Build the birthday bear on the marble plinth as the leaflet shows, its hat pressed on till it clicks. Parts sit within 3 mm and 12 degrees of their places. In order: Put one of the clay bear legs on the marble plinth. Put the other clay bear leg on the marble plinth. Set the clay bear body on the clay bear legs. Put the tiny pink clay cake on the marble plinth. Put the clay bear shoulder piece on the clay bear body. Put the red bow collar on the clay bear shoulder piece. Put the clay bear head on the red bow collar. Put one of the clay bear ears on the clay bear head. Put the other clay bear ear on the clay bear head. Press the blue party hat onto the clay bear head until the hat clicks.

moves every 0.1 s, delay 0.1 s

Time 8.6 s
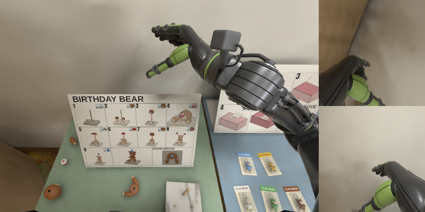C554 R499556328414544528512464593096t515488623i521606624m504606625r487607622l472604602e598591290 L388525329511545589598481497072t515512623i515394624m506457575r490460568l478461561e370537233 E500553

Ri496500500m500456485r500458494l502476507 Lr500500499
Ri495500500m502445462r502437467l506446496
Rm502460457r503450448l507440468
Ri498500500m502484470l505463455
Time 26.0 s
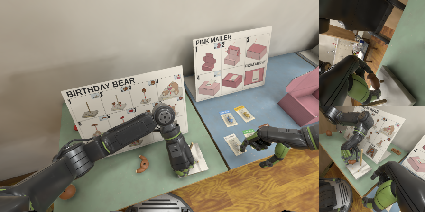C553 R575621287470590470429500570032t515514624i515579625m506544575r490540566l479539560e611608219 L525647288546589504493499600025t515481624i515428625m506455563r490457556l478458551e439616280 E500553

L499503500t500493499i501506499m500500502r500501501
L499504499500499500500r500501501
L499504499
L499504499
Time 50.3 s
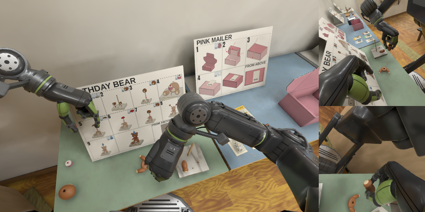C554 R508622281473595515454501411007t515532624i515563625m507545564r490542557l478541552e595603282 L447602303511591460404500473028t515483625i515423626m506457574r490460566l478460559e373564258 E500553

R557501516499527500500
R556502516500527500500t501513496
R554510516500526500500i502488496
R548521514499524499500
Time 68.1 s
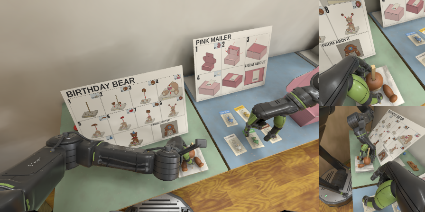C554 R583617303491591459403501525028t515517625i515577625m507543574r490541566l479539559e632572249 L529649300553585495523480405039t515490624i515416625m506456569r490459561l479460555e433610286 E500553

L493489500m500501505r500501505l500500502
L487482500500502500500t500489500i500511500m500501504l501501504
L478478500500506501500t500497500i500503500
L467478500500515504500t500493499i501507499m500500499r500499499l501500501e464474511
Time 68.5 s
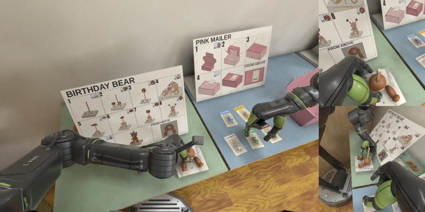C554 R583618303491591459403501525028t515517625i515577625m507543574r490541566l479539559e631572249 L524642300552585493520480404030t515484625i515423626m506457574r490460566l479461559e428607287 E500553

L457484499501528507500t500497500i500506500m500499500r500499500l500500501e447460512
L450489497502536509500i500505500e438451506
L447491496503539509500t500497500i500503500m500500501r500500501e440448497
L448491495503540509500t500499500i500502500e445447491
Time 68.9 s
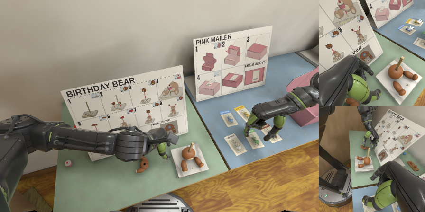C554 R583617303491591459403501525028t515517625i515577625m507543574r490541566l479539559e632572249 L506638299536590477483482403025t515481624i515427625m506456574r490459566l478461560e410594290 E500553

L448492494504540508500t500493499i500507499m500500499r500500499l501499499e452448485
L449494495506540507500t500498500i500501500m500501500r500501500l501500500e458452481
L449496494507539506500t500493499i500506499m500500499r500500498l500500499e465459477
L450498494507538505500t500501500i500497500m500500501r500500501l500500501e470464475
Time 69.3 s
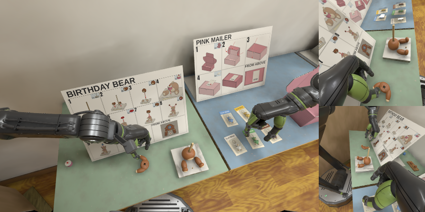C554 R583617303491591459403501525028t515517625i515577625m507543574r490541566l479539559e632572249 L480635296505596472429484431018t515476624i515431625m506457574r490460566l479461559e386568281 E500553

L452500494507536503500e475469474
L453502494508535502500i500496501r500500501e480477473
L454503494508533501500
L454504494508534501500
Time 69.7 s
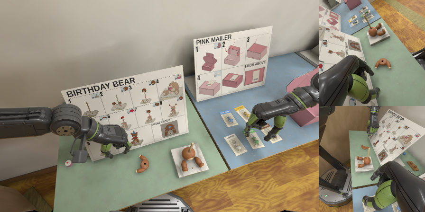C554 R583617303491591459403501525028t515517625i515577625m507543574r490541566l479539559e632572249 L460636294490598485405486473021t515478624i515428626m506457574r490460567l479461560e376558269 E500553

L454505493508534500500
L453506493508534499500
L452507493508534498500
L450508493508536497500
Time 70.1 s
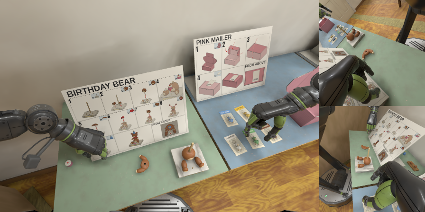C554 R583617303491591459403501525028t515517625i515577625m507543574r490541566l479539559e632572249 L440639292488599502403487520021t515478624i515428626m506457574r490460567l479461560e371557255 E500553

L448509493508537495500
L448509494507537494500
L452509495506534495500
L463507496504526496500
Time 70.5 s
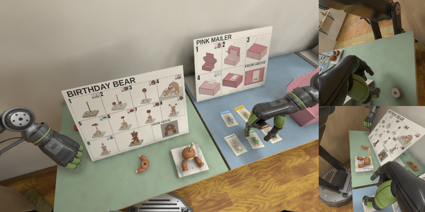C553 R583617303491591459403501525028t515517625i515577625m507543574r490541566l479539559e632572250 L419643290501599516425490565021t515478624i515428626m506457574r490460567l479461560e369557245 E500553

L474505497502519497500
L483503498502512498500
L490502499501507499500
L495501499
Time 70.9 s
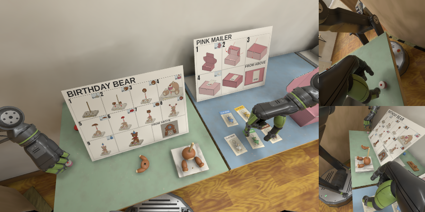C554 R583617303491591459403501525028t515517625i515577625m507543574r490541566l479539559e632572249 L411644289508598518439491578021t515478624i515428626m506457574r490460567l479461560e369557244 E500553

L499500499500501501500
hold
hold
hold
